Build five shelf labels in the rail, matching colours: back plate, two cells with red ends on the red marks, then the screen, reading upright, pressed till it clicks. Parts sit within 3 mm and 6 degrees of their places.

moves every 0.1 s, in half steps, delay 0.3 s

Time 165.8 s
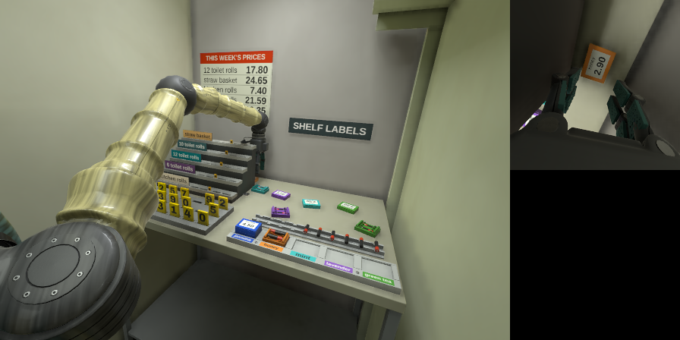C518 R500589526500600499538501593059e439507425

R496510501
hold
hold
R500500498
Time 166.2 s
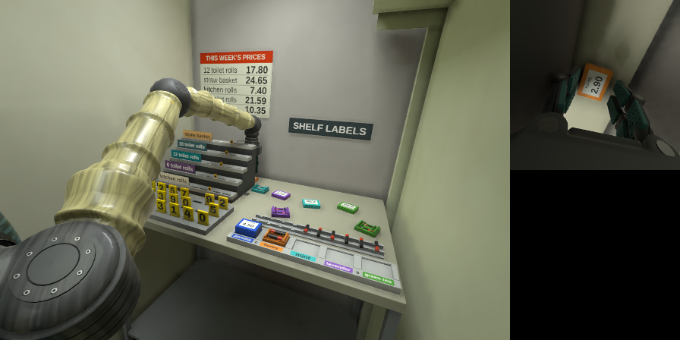C518 R496594527500600500538500592059e437508426

hold
hold
hold
R502508500492504501500
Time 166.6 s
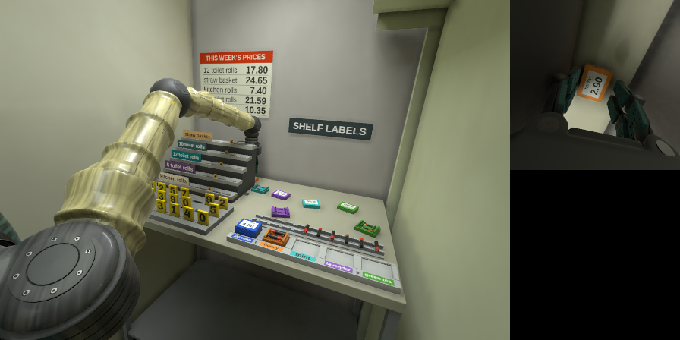C518 R496594527500600500538500593059e437508426

R504516501486506504500
R505526503485504506500
R502526502489502506500
R498520500
R498512498
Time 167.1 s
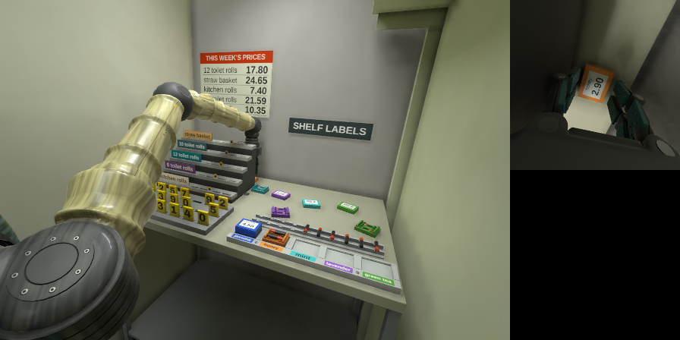C518 R496597527498600493540507591059e442514429

R498508500506500499500
R500506500512500496500
R500502500513500494500e469482492
R500498500513500494500
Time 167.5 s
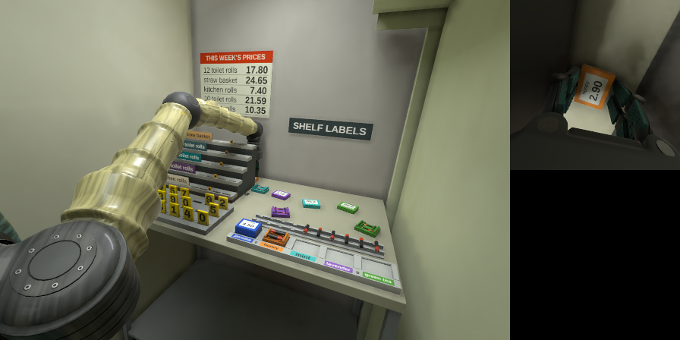C518 R496601528496599490541511591059e443517430

hold
hold
hold
R500500500500500498460
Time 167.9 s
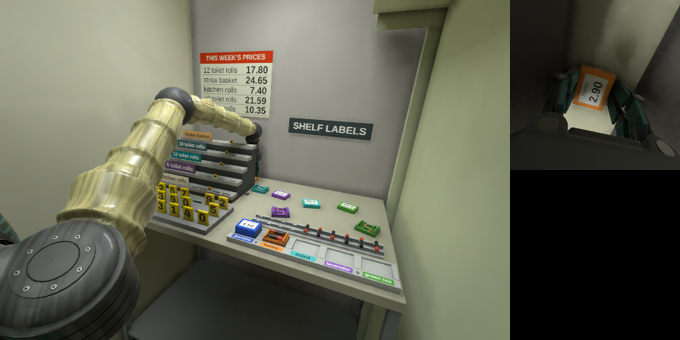C518 R496601528500600499541501591059e438513428

R500500500500500498460
R498498498500500500460
R500498498500500500490
R500500500500500500490
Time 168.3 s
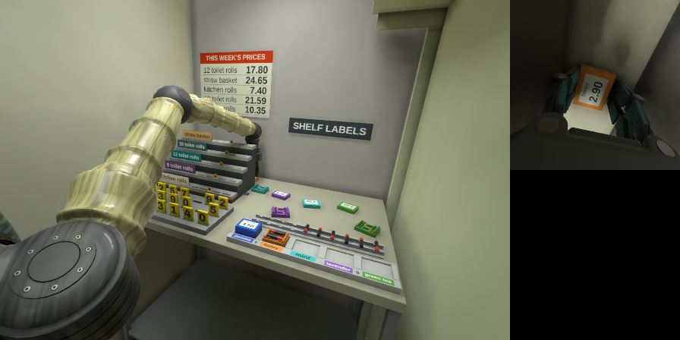C518 R497602528500600499541501591052e437513428

R498500500502500500490
hold
hold
hold
